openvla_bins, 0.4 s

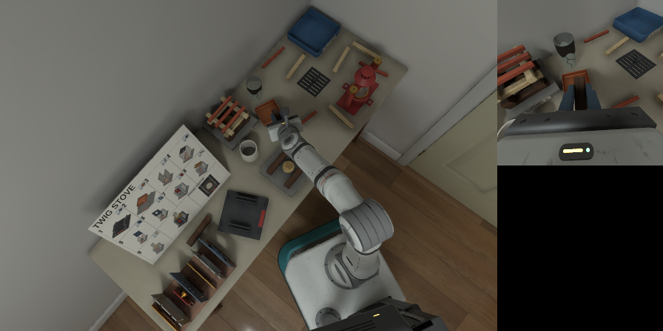R 101 -175 1332, -19 -53 83, 95 -32 1, 21. Camera 1340, -9 -27 -96

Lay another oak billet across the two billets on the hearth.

122 176 113 117 125 90 31
